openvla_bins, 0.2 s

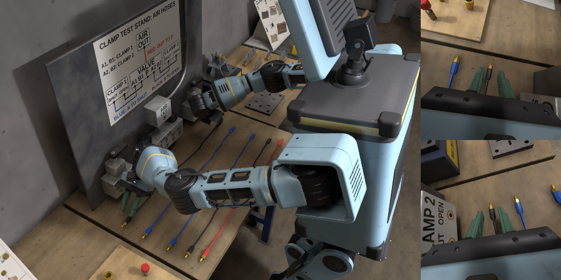R 29 -94 1654, 35 19 92, 85 35 -40, 32. L -279 239 1279, -34 94 8, -85 -34 39, 30. Base. Camera 1082, 1 -75 -67

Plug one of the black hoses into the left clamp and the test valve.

129 138 139 128 128 130 91 127 140 136 128 128 128 69 128 128 128
